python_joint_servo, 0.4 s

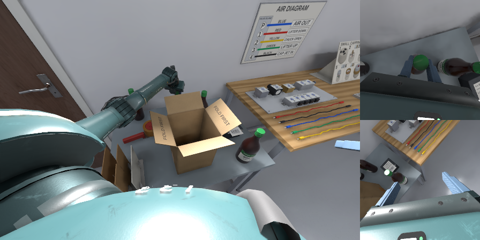R joints 33 66 -21 128 -126 81 39, 480 -308 397, 67 5 -74, 8 -100 0, 110. L joints 55 29 -36 50 -147 60 22, 703 388 227, 56 14 -82, 24 -97 -1, 33. Torso joints 482. Base. Head 29 46. Camera 100 39 691, 61 33 -72, 48 -88 0
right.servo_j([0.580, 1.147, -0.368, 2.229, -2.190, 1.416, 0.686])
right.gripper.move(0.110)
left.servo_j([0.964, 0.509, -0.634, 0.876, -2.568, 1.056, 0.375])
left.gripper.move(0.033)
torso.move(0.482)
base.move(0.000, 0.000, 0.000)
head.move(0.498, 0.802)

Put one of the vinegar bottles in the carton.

right.servo_j([0.706, 0.991, -0.495, 2.175, -2.246, 1.541, 0.682])
right.gripper.move(0.069)
left.servo_j([1.006, 0.546, -0.632, 0.980, -2.552, 1.175, 0.397])
left.gripper.move(0.000)
